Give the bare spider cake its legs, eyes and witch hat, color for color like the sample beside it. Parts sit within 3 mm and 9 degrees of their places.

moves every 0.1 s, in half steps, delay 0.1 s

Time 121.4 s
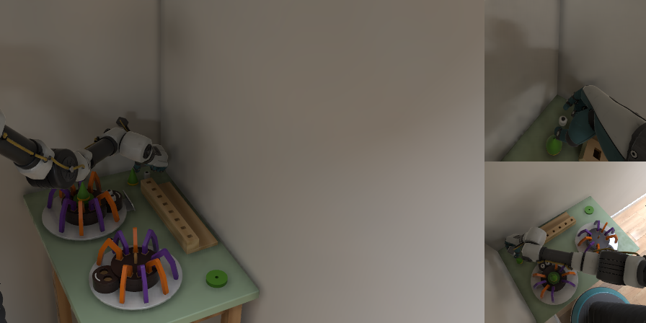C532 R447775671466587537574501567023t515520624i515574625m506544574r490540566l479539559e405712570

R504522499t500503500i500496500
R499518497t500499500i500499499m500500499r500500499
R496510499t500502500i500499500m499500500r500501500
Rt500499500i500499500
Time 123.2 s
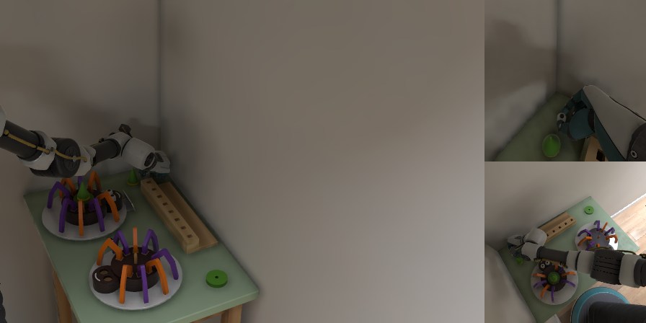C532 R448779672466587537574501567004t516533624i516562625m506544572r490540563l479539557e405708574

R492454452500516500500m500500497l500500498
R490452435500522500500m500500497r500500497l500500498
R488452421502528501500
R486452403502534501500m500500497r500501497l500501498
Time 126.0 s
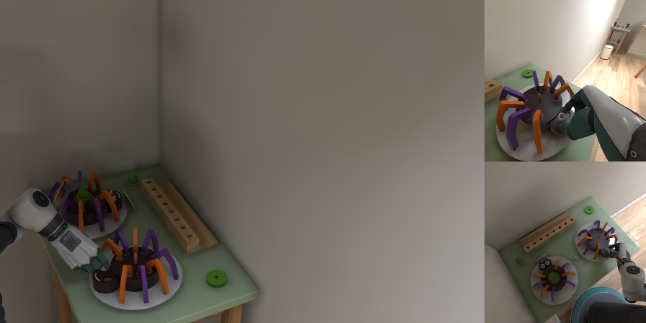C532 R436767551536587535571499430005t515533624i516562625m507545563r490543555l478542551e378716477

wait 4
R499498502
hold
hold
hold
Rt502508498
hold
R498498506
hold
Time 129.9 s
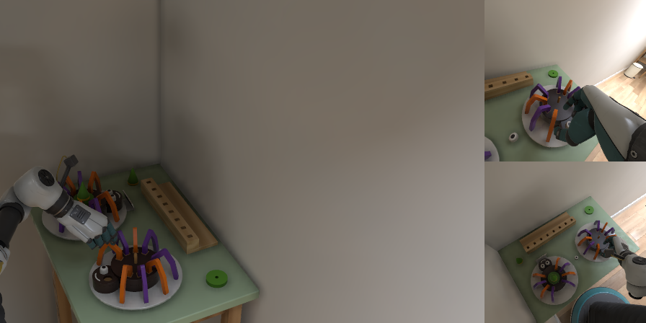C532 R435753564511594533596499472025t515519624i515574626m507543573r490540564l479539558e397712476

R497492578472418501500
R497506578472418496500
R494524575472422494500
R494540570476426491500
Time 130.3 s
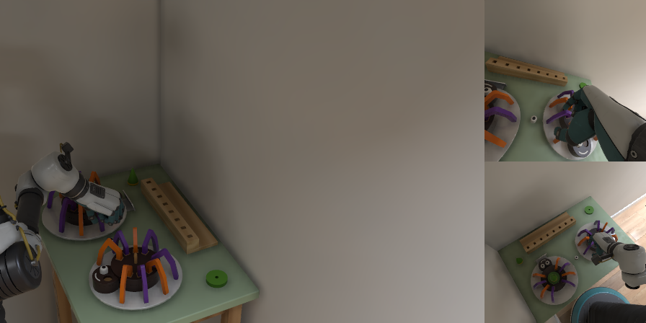C532 R435752576497598518598499521025t515519624i515574626m507544574r490540566l479539560e408711482

R495564562480436491500
R495580549484448490500
R495576532491466495500
R496564516497482497500
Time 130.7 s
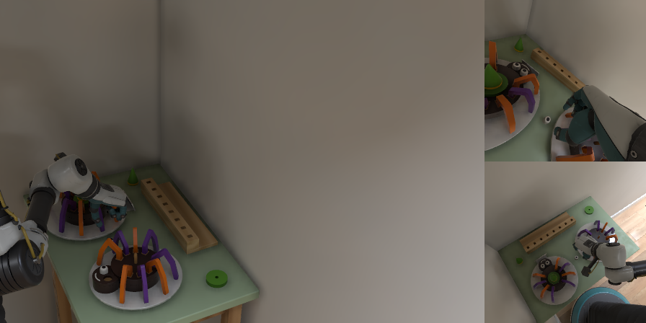C532 R434766589499600501577500563025t515519624i515574626m507544574r490540566l479539560e402721493

R498540506499494497500
R497524501
hold
R498502499500500500500
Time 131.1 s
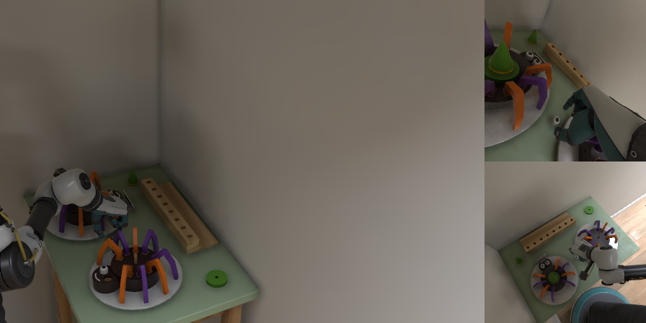C532 R434773590500600500574500567025t515519624i515574626m507544574r490540566l479539560e399722495

hold
hold
hold
R499506502t500505500i500495500
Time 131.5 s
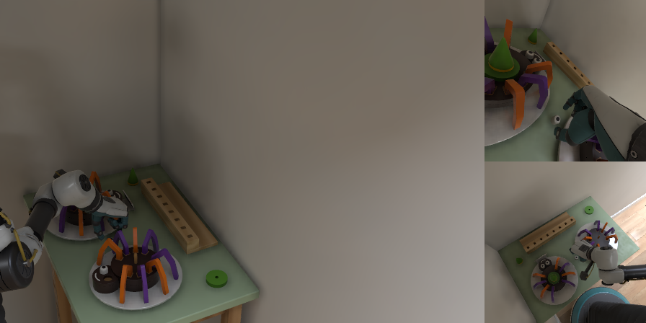C532 R434774590500600500574500567025t515519624i515574626m507544574r490540566l479539560e399722494

R499514502
R499522502t500505500i500495500
R499524502t500501500
R499520502t500501500m500500499r500500499l500500499
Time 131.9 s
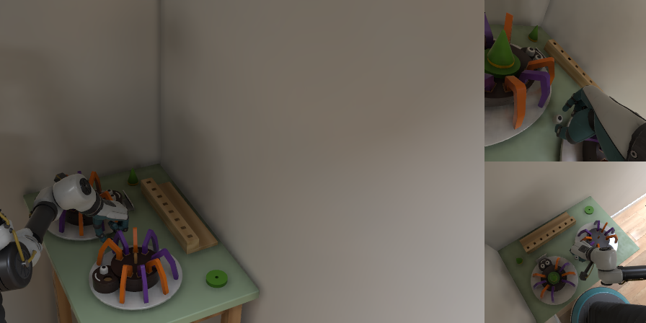C532 R434778590500600500574500567017t516524624i516569626m507544574r490540566l479539560e397723495

R499514502t500501500i500498500m499500500r500499500l501500500
Rm500500499r500500499l500500499
Rt500502500i500498500m500499500r500500501l501500500
Ri499500500m500500501
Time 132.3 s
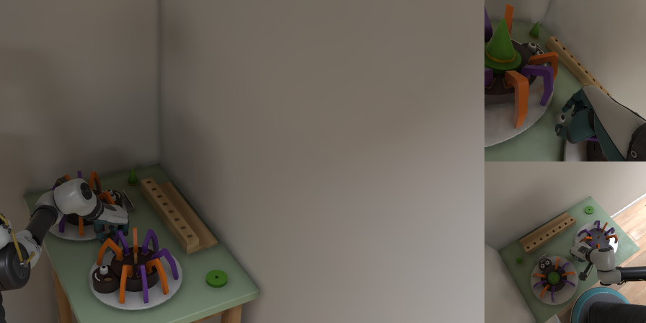C532 R434780590500600500574500567015t516525625i516567626m506543574r490540566l479539559e396723495

Rm500500501l500500501
hold
Rt499505500i500494500
R497500501
Rt500505500i501493500
Rt500501500i500497500
Rt500505498i501494498m500500499r500500499l501501499
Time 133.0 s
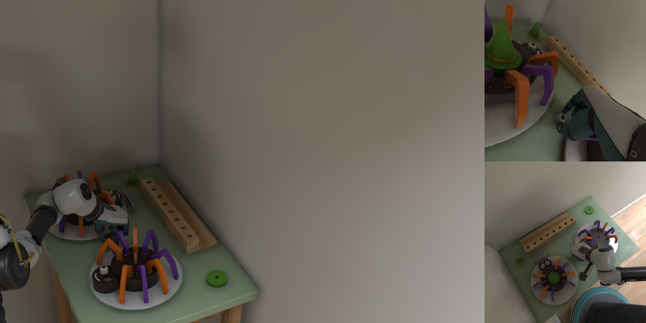C532 R434780590500600500574500567007t515530625i515562626m506543574r490540566l478539560e396723495

Rt501509497i502490497m500500497r500500497l501500497
R499488502
R499468502i501492498m500500497r500500497l501500497
R499438496500504500500m500500497r500500497l501500497
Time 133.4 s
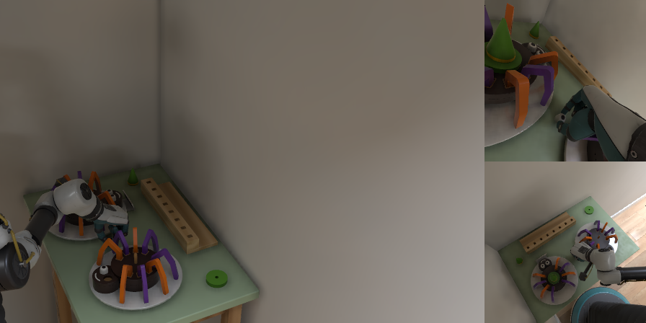C532 R434779590500600500574500567005t515532624i516560626m506544572r490540564l479539557e397723495

R501408485500510500500m500500497r500500497
R504390465500522500500i501492497m500500497r500500497l500500498
R506386443500536500500m500500497r500500497l500500498
R508402420500548500500
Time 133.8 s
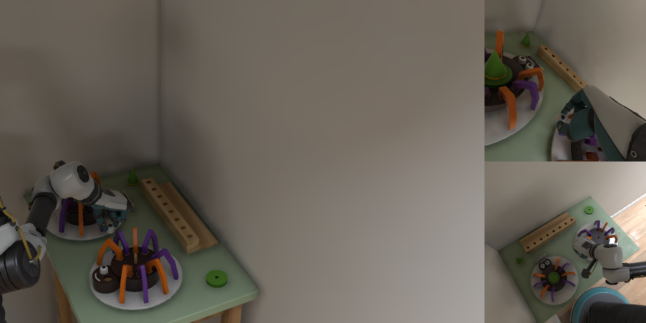C532 R435764586500600500579500562005t515532624i516560626m507544569r490540560l479539554e404718491

R509428403499558497500m500500497r500501498l500501498
R511462393499566497500
R513494388499572497500m500500497r500501498
R513528392498568499500
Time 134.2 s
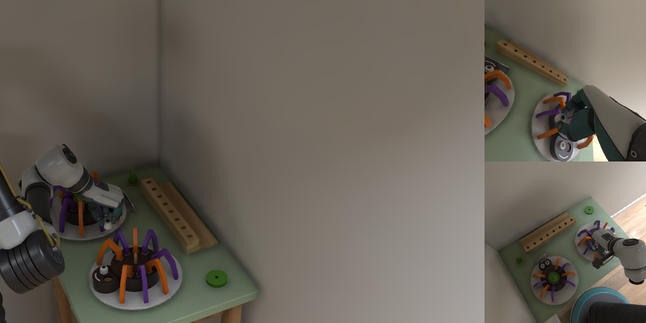C532 R437749568501600501596499529005t515532624i516560625m507544565r491540558l479540552e419702480

R511560404498560499500m500501498r499501499l500501499
R509576429498544499500
R502572458498526499500
R499552485498512499500r500502499l500501500
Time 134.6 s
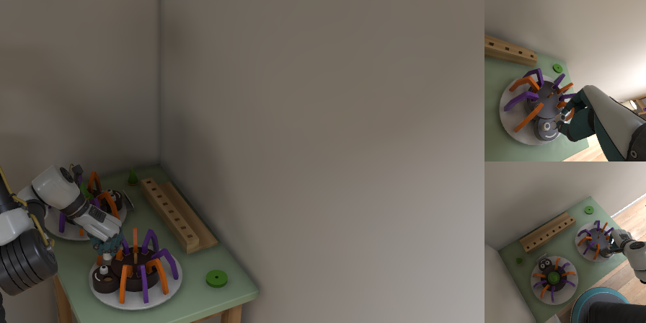C532 R440759549501600500599499489006t515532624i516560625m507545563r490541557l478541551e416698472

R497532497
R499514502
R499504502
hold
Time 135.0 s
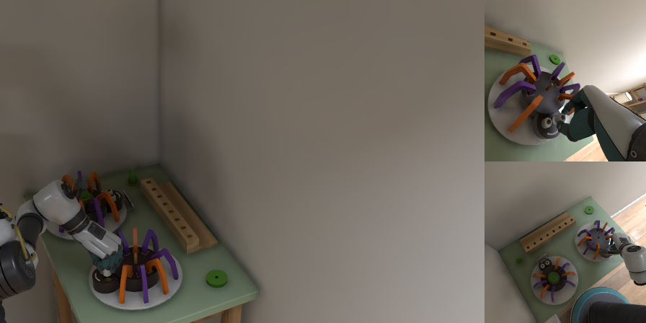C532 R440767546501600500599499483006t515532624i516560625m507545563r490543556l478542551e408703472

hold
hold
hold
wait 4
R497498501510500497500
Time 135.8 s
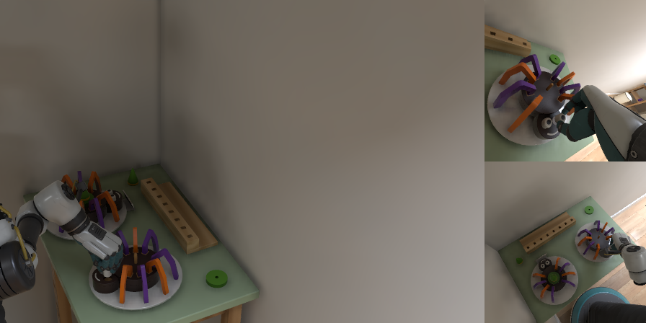C532 R440767546501600500599499484006t515532624i516560625m507545563r490543556l478542551e408704472

R498498499518500496500
R498500495530500494500
R498498495537500492500
R495500496534500493500
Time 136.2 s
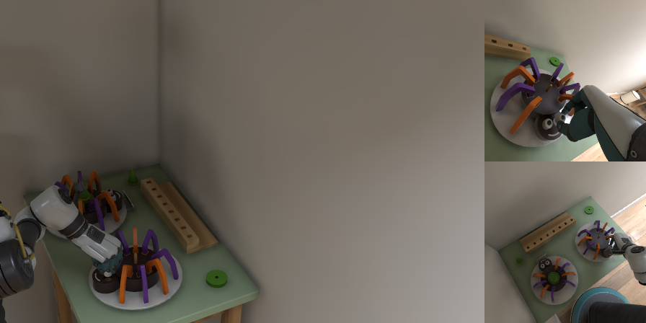C532 R440767546504599511599498483006t515532624i516560625m507545563r490543556l478542551e408699468

R496498499527500495500
R497500501516500497500
R497498501510500497500
hold
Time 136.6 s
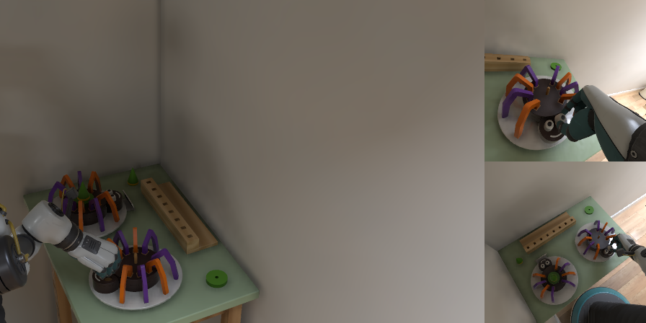C532 R440767546507595529599498483006t515532624i516560625m507545563r490543556l478542551e408692462

hold
hold
hold
R499498504
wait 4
R499498504493500502500
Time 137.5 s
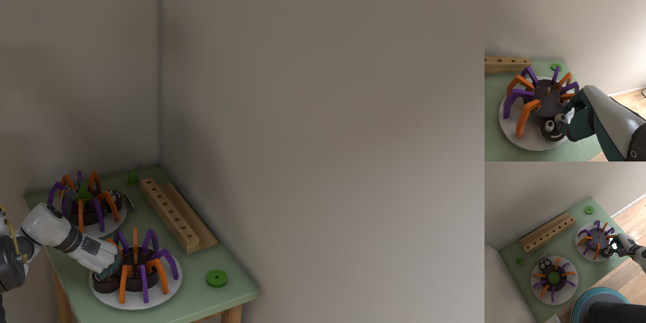C532 R440767546508595531598498483006t515532624i516560625m507545563r490543556l478542551e407692462

R499496504484500503500
R500496506473500505500
R499496508463500508500
R499496508463500508500
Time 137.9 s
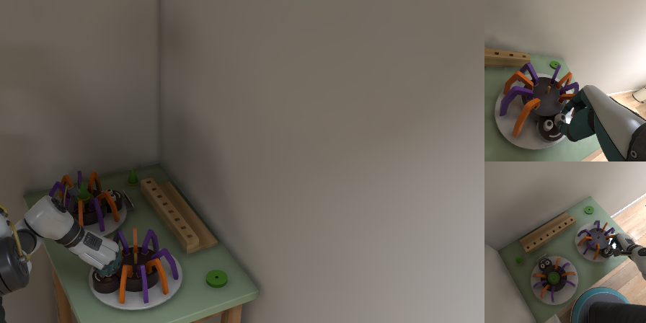C532 R440767546505598519599498483006t515532624i516560625m507545563r490543556l478542551e408695464

R497496508470500506500
R499498504480500503500
R499498504489500502500
hold
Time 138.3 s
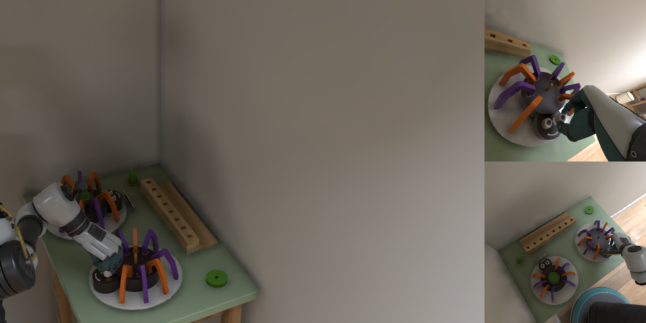C532 R440767546501600501599499484006t515532624i516560625m507545563r490543556l478542551e408702471

hold
hold
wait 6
R497498501507500498500
R498498499517500495500
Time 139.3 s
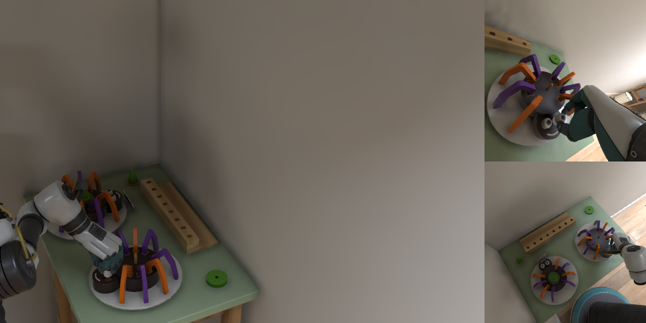C532 R440767546501600500599499483006t515532624i516560625m507545563r490543556l478542551e408703471

R497498497527500495500
R497498497532500493500
R494498498530500494500
R494500498525500496500
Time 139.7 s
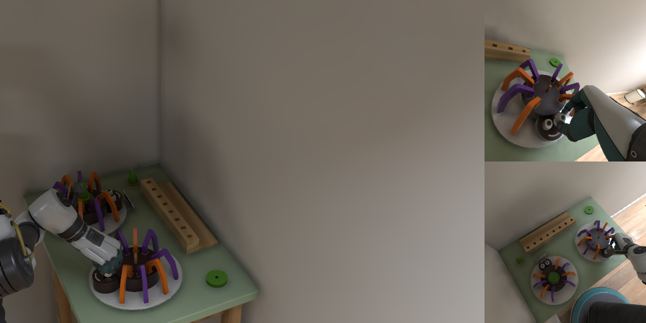C532 R440767546504599516599498483006t515532624i516560625m507545563r490543556l478542551e409697466

R496498501516500497500
R499498502509500499500
hold
hold
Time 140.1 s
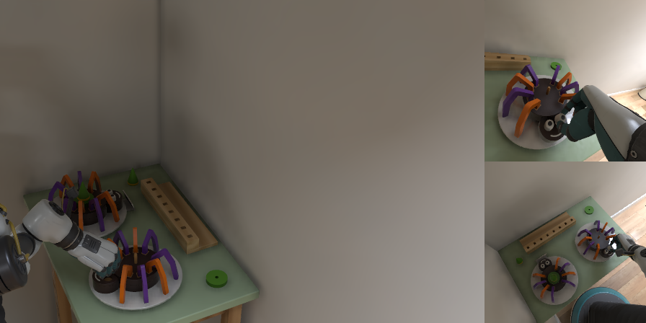C532 R440767546506596528599498483006t515532624i516560625m507545563r490543556l478542551e408692463

R497498503
hold
hold
hold
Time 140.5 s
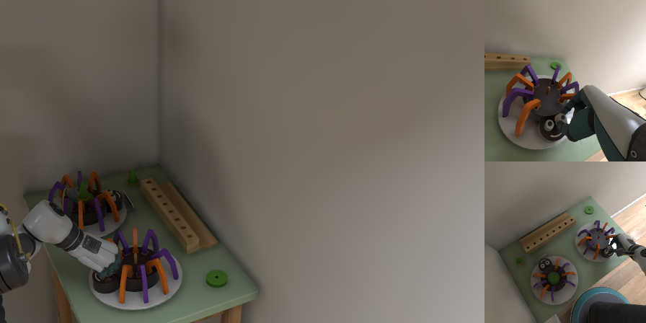C532 R440767546506596528599499483006t515532624i516560625m507545563r490543556l478542551e408692463

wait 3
R499498504494500500500
R499496504487500502500
R500496506475500504500
R500496506466500507500
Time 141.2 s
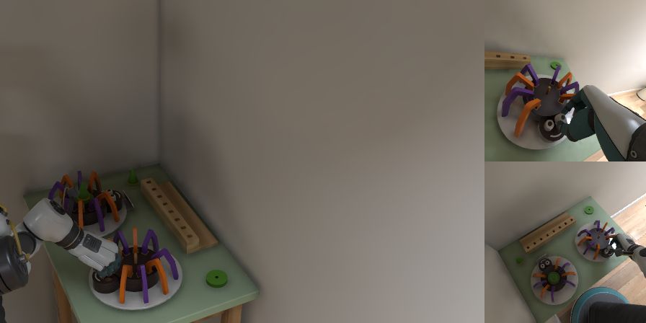C532 R440767546505597523599498483006t515532624i516560625m507545563r490543556l478542551e409695465

R497496508468500507500
R497496508473500505500
R497498503482500502500
R497498501489500500500
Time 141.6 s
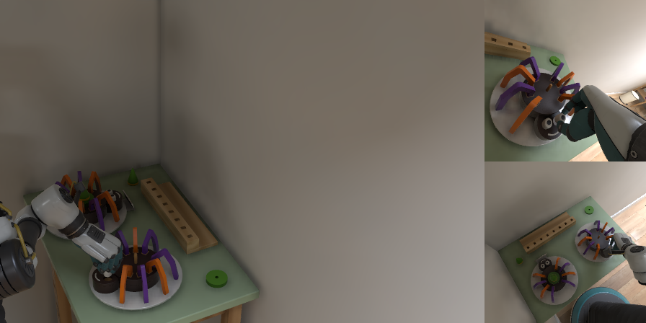C532 R440767546502600504599499483006t515532624i516560625m507545563r490543556l478542551e408701470

R497498501
R499498504
hold
hold
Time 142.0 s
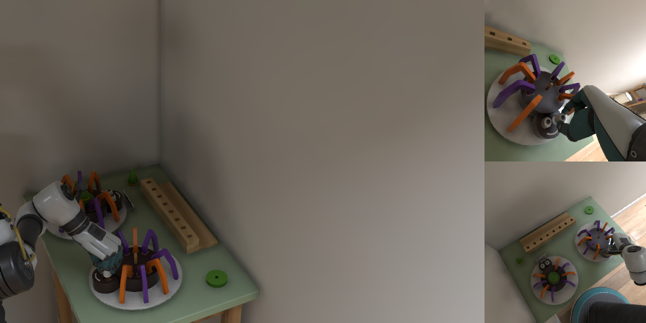C532 R440767546502600500599498483006t515532624i516560625m507545563r490543556l478542551e407703472

hold
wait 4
R497498501509500499500
R498498499518500498500
R499498497530500494500
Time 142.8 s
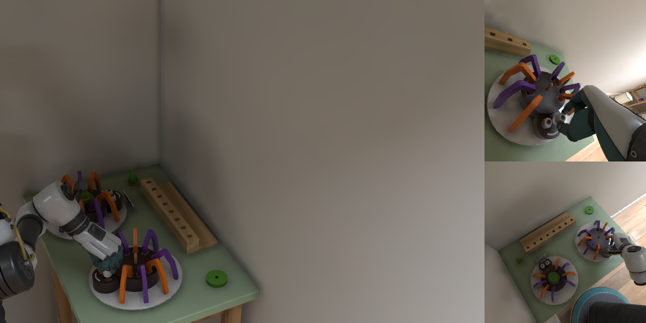C532 R440767546502600502599499483006t515532624i516560625m507545563r490543556l478542551e407703471

R497498497535500491500
R495500496534500493500
R496500501527500495500
R497498501518500498500
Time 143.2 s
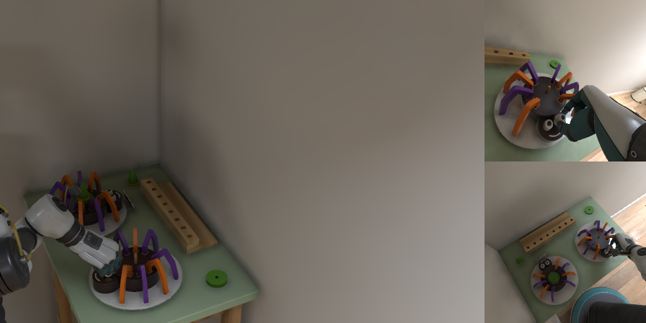C532 R440767546506597523599498483006t515532624i516560625m507545563r490543556l478542551e408694464

R499498502509500499500
hold
hold
hold
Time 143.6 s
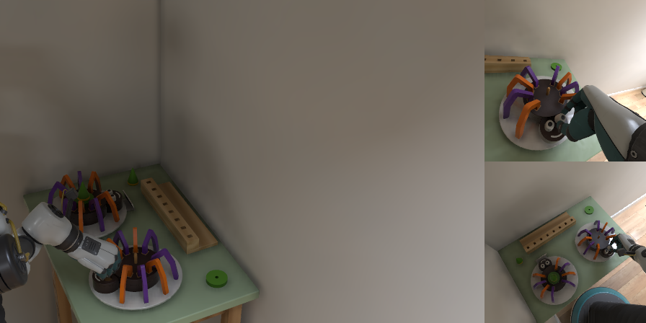C532 R440767546507595531599499483006t515532624i516560625m507545563r490543556l478542551e409691462

hold
hold
hold
R497498503
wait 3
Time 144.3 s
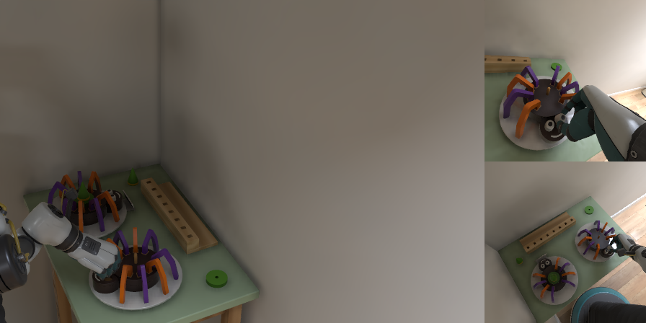C532 R440767546507595531599498483006t515532624i516560625m507545563r490543556l478542551e408692462

R499498504494500500500
R499496504484500503500
R500496506473500505500
R499496508464500506500
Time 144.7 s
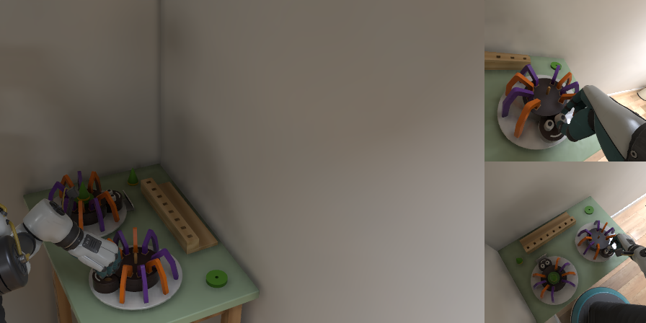C532 R440767546505597522599498483006t515532624i516560625m507545563r490543556l478542551e409694464

R497496508464500506500
R495496507470500506500
R497498503480500503500
R499498504489500502500
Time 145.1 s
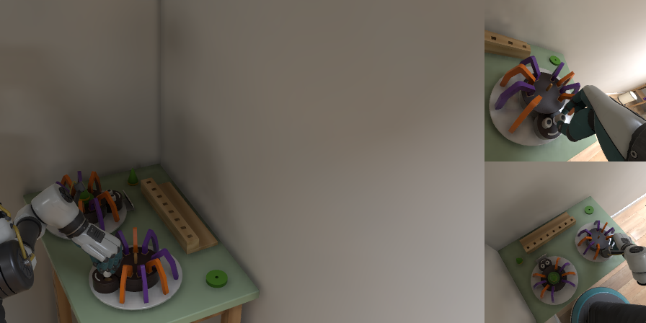C532 R440767546502600503599499484006t515532624i516560625m507545563r490543556l478542551e408701470

hold
hold
hold
hold
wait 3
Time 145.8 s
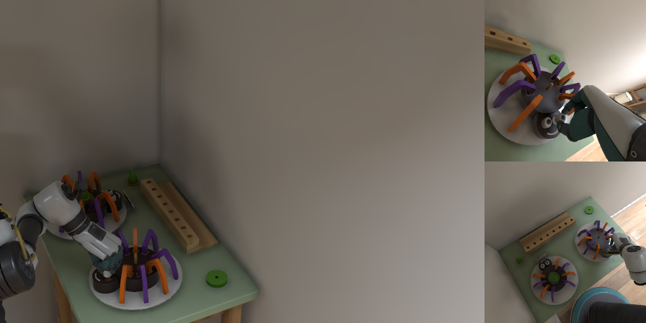C532 R440767546501600500599499484006t515532624i516560625m507545563r490543556l478542551e407703472

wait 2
R497498501508500496500
R498498499517500495500
R497498497528500493500
R497498497535500491500
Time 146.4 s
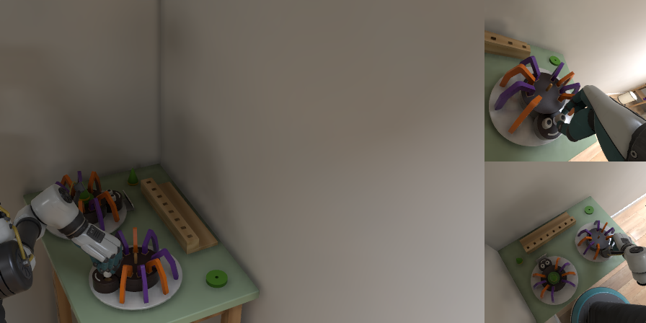C532 R440767546503600507599498483006t515532624i516560625m507545563r490543556l478542551e407702470

R497498497534500493500
R496498499527500495500
R497498501517500495500
R499500504510500497500
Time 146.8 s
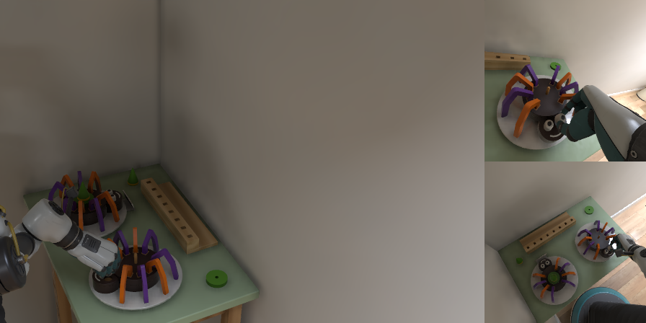C532 R440767546508595529598497483006t515532624i516560625m507545563r490543556l478542551e407693462

R499498504
hold
hold
hold
hold
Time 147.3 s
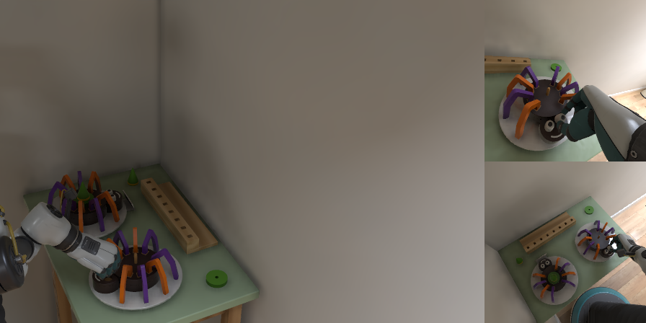C532 R440767546508595531598497483006t515532624i516560625m507545563r490543556l478542551e407692462

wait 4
R499498504493500502500
R499498504484500503500
R500496506473500505500
R498496506465500509500
R497496508465500509500
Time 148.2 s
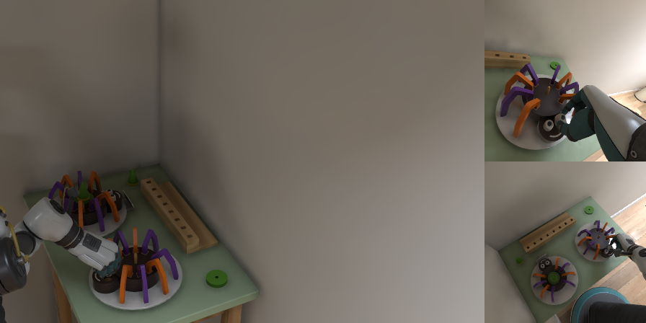C532 R440767546506597522598497483006t515532624i516560625m507545563r490543556l478542551e407695464

R497496508470500506500
R499498504480500503500
R499498502489500502500
hold
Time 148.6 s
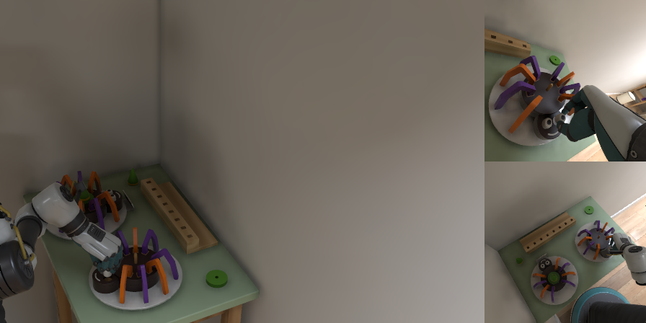C532 R440767546502600502599498484006t515532624i516560625m507545563r490543556l478542551e407703471

hold
hold
hold
hold
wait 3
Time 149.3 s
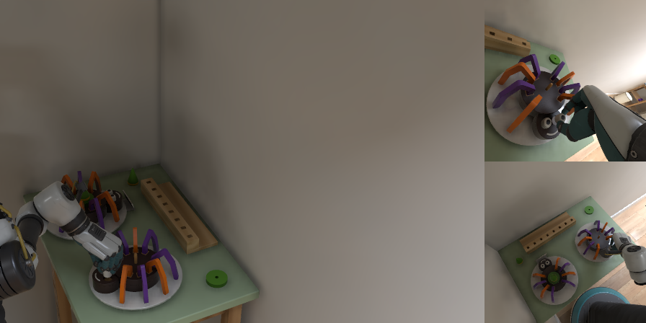C532 R440767546501600500599499483006t515532624i516560625m507545563r490543556l478542551e408703472

hold
R497502503
R497506503
R497510503
R497514503
R499514504498502499500
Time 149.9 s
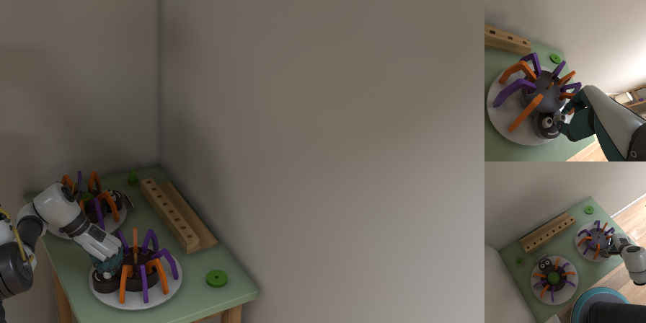C532 R440769546501600500599499484006t515532624i516560625m507545563r490543556l478542551e405705472

R499512504
R499506502
R497502501
hold
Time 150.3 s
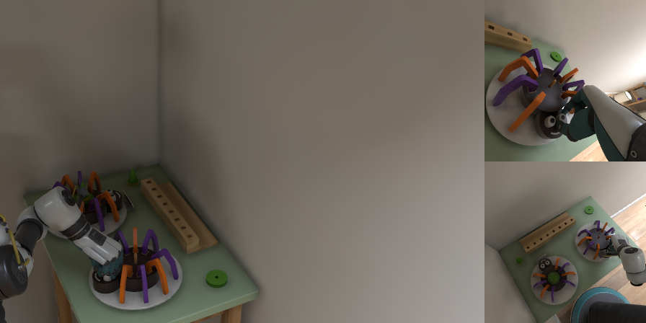C532 R440771546501600499598498483006t515532624i516560625m507545563r490543556l478542551e403707473

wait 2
Rt501504499i501496499
R499496502t500501500i500499500
Rt500498500i500502500
R499494502t500497500i500502500
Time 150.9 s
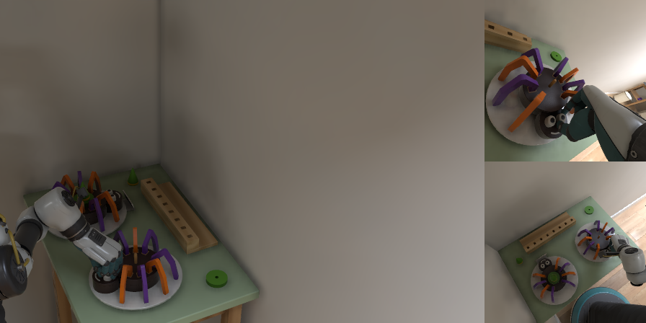C532 R440771546501600499598498483006t515531624i516560625m507545563r490543556l478542551e403706473

R499478504500498500500
R499456502498496499500t500499500
R508430501486486497500i499502500m500499505r500498504l501498502
R523414502473474492500i499503500m500499504r500499504l500499503
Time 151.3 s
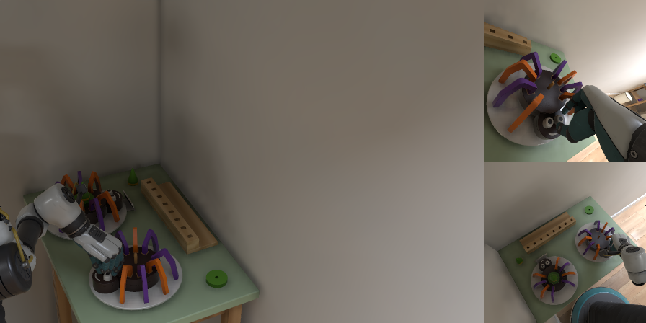C532 R440767546502600499599498484010t515529624i516562625m507545563r490543556l478542551e407704472

R551424506459458485500m500499508r500498507l501498506
R579448510449452477500m500500505r500500504l500499504
R603474514448458473500r500500503
R617488517453470472500m499500502r500500502l500500502
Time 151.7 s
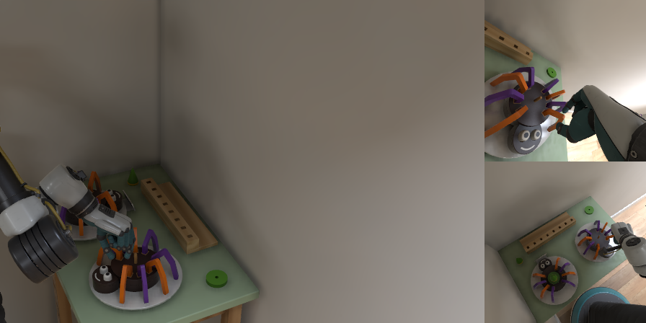C532 R453753546517595473598486515011t515528624i515566626m507544571r490541563l478539557e432689480

R624500515460486475500m499500502r500500502
R626508516471504481500m500500502r500500502
R625526520486524491500m500500502l501500501
R621538529499540502500m500500502r500499501
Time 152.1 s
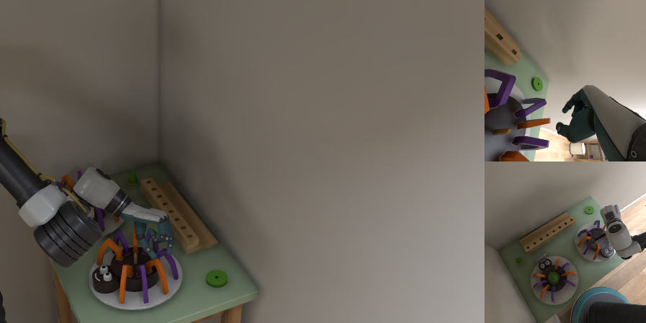C532 R475753548532583454594478526011t515528624i515566626m506543572r490541565l478539558e435691487

R606546543514552514500r500499501
R591544554526558522500l500500501
R576546553534554525500
R568550546533544520500
